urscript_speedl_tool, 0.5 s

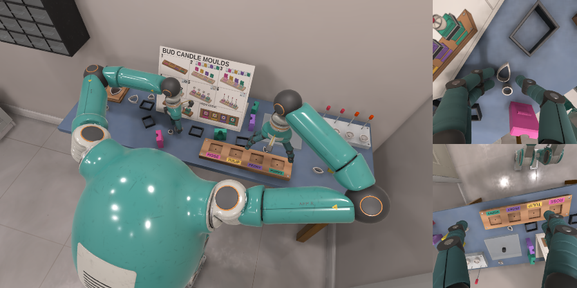R 197 718 453, 0 100 0, -92 0 40, 126, tips 0 -75 146, 12 74 147, -12 74 147. L -149 897 693, 0 100 1, 35 1 -94, 36, tips 0 27 145, 12 -26 147, -12 -25 147. Base. Camera 929, 2 83 56, 100 -3 0

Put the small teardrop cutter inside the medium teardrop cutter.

speedl(in_tool([0.000, 0.000, 0.000, 0.00, 0.00, 0.00]), a=5) # right
rq_move(0) # right
set_thumb([0.000, 0.000, 0.000]) # right
set_index([0.000, 0.000, 0.000]) # right
set_middle([0.000, 0.000, 0.000]) # right
speedl(in_tool([0.000, 0.001, 0.025, 0.00, 0.00, 0.01]), a=5) # left
rq_move(242) # left
set_thumb([0.000, -0.016, 0.000]) # left
set_index([0.000, 0.019, 0.000]) # left
set_middle([0.000, 0.018, 0.000]) # left
set_base([0.000, 0.000, 0.000])
